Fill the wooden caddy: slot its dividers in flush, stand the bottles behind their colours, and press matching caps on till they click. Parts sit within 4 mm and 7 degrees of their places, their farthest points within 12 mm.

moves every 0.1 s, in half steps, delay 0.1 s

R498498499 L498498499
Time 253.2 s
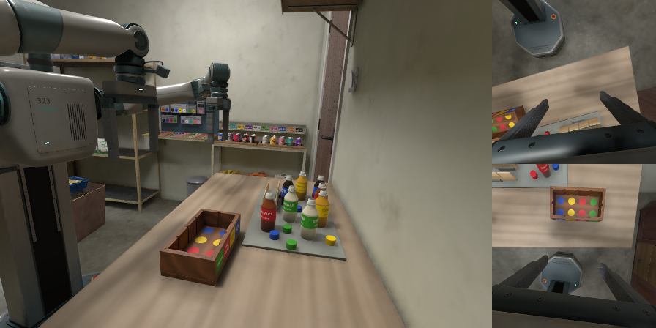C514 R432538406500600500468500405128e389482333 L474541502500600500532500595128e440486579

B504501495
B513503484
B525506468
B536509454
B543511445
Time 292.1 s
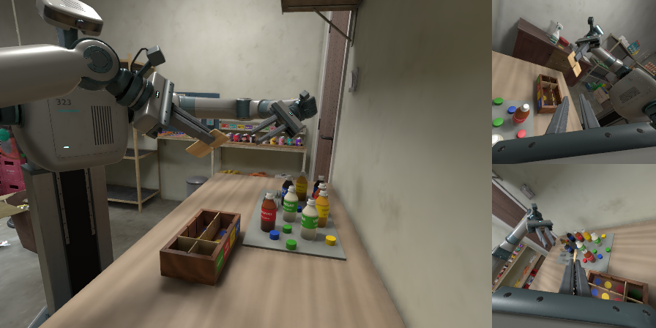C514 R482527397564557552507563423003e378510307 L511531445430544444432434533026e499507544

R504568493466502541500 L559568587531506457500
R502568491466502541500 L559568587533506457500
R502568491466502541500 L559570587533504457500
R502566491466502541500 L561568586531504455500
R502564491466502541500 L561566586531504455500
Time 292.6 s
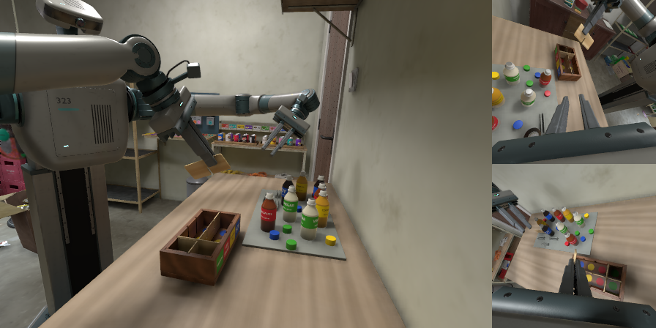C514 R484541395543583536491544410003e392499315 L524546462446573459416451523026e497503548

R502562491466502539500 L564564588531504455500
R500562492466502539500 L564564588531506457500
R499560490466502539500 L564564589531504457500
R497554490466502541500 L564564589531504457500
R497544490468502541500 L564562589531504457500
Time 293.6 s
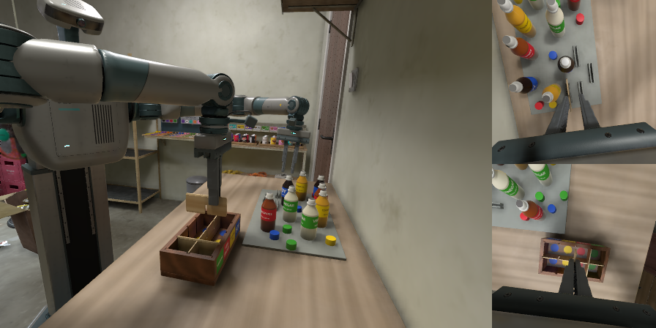C514 R485567393500600500478500402003e417496340 L549572495496600497402497518026e492504558

R498528499e509522508 L516560526e500510500
R498512501e504506505 L506546515
L502524506
hold
hold
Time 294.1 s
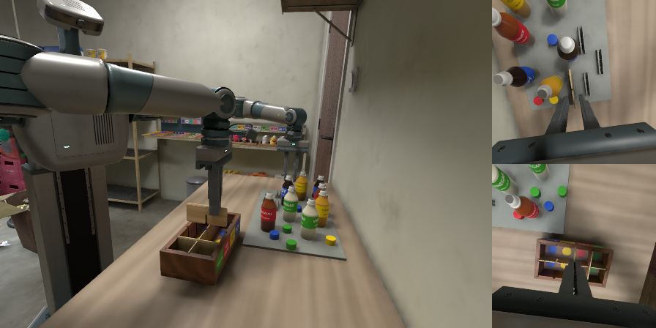C514 R485571393500600500479500402003e417497341 L552581499500600500402500518026e491506559

hold
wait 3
R498504499 L498508499
R498508499 L498518501
R498514499 L498528501
R498516499 L498532501
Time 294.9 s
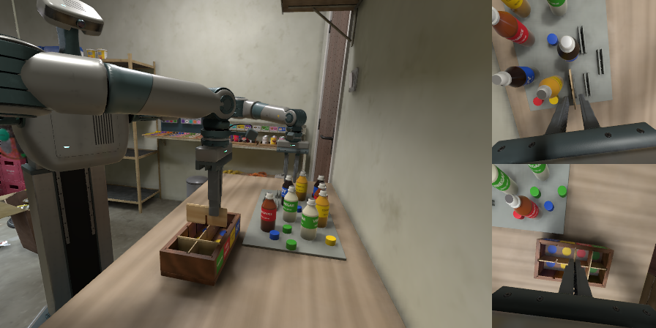C514 R485571393500600500479500402003e417497341 L552582499500600500402500518026e491506559

R496520499 L498528499
R496526501 L498520499500502500474
R496540499 L498512499
R498552501
R498558499
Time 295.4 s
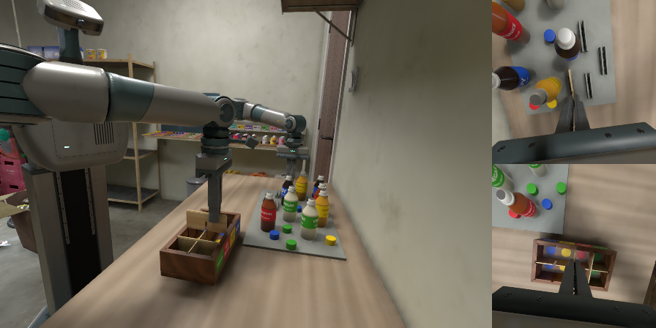C514 R485577393500600500478500402003e418501341 L552587499500600500402500519003e492508558

R498562499
R498550499
R498538499
R498524499499500498500
hold
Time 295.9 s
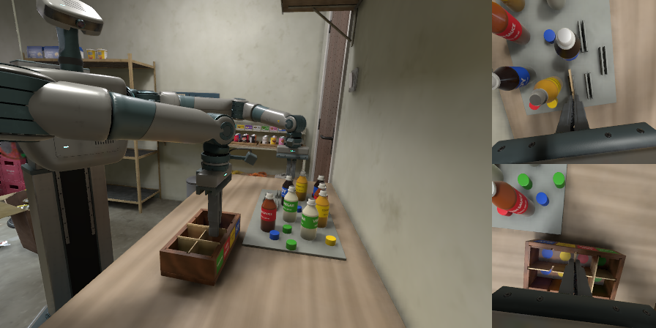C514 R485586393499600500478500402003e418506341 L552587499500600500402500519003e492508558

hold
hold
hold
R498502499500500500514
hold
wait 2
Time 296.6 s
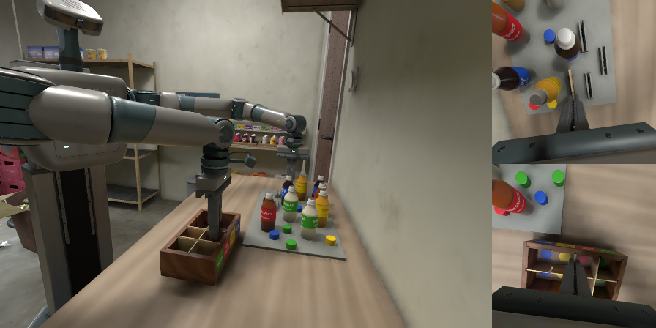C514 R485587393500600500478500402003e418507341 L552587499500600500402500519003e492508558

R498502499
hold
R498490501 L496494501
R498476501 L496478501
R498450499 L496448501
R493418498 L498408499
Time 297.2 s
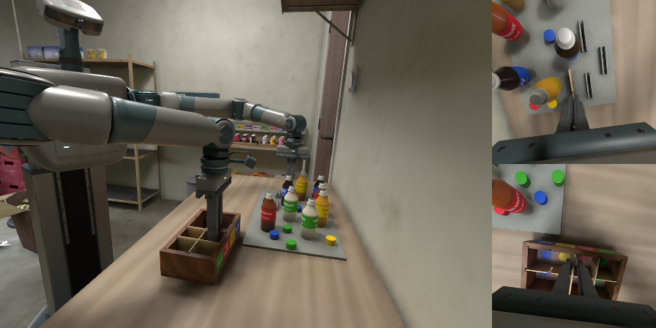C514 R485586393500600500478500402017e418506341 L552586499500600500402500519003e491507559

R491404498503500495500 L494376495
R492410500511500486500 L491358492
R492424502518500478503 L482354482e506456486
R492434502524498470500 L471356467
R492434502529498464500 L464374454497498505500
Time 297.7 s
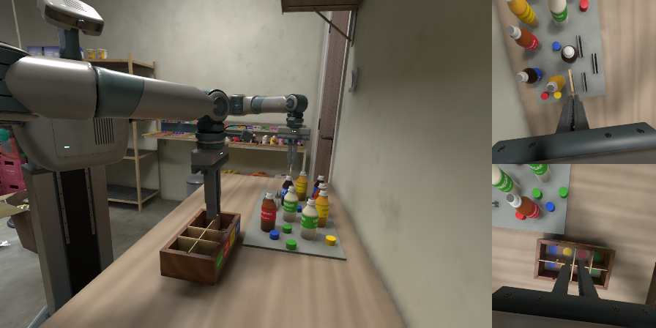C514 R484571393506600504479506402018e414499336 L551564498500600500402500519003e491502559

R491430505530498462500 L457400448490498515500
R489426505532498461500e419510424 L455428447483498526500
R489424505532498461500 L453446447477496534500
R489422505532498461503 L449456442472496540500
R488420503532498461500 L443458434471496542500
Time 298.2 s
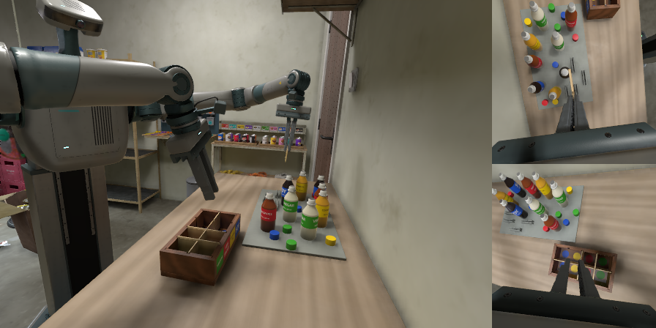C514 R483555394533591526485533407020e395500318 L543544487486599490402488518003e494496553

R486420502530498462500 L436460425469496543500
R486420502530498462500 L431462416469496543500e515504473
R486418502532498461500 L426462413469496543500e513506475
R484418503532498461500 L425462410469494543500
R484416501532498459503 L425462408469494543500
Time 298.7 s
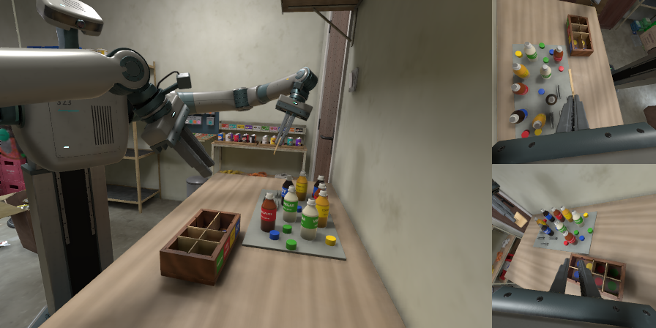C514 R481539394555571545498554416023e379507308 L530537471459586470409464520003e497497548

R484416501532498459500 L427460407469494543500
R484416501532498461500 L427458409469496543500
R484416501532498461500 L427458409469496543500
R483416499532498461500e445548483 L427458409469496545500e511526482
R480416497530498460500 L427456409469496545500e511526480
